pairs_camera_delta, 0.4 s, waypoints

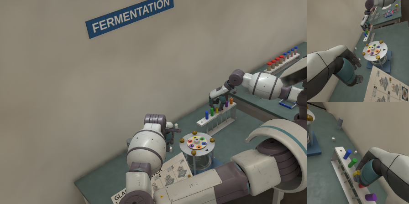R 404 42 2032, 12 82 56, -95 -7 31, 2, tips 22 42 153, 25 75 154, 9 54 85. L 73 209 1565, 11 83 55, -17 56 -81, 30, tips 22 -33 153, 34 -84 155, 9 -83 154. Base. Camera 1378, -12 -82 -55

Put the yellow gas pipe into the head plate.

R: position x=-1 y=-8 z=-5 grip=-2 thumb thumb_x=+2 thumb_y=+21 thumb_z=-7 index index_x=+3 index_y=-20 index_z=-7 middle middle_x=+0 middle_y=+0 middle_z=-5 | L: grip=+1 thumb thumb_x=+0 thumb_y=+0 thumb_z=+0 index index_x=-1 index_y=+0 index_z=+0 middle middle_x=-1 middle_y=+0 middle_z=+0 | base forward=+0 left=+0 turn_left=+0.0
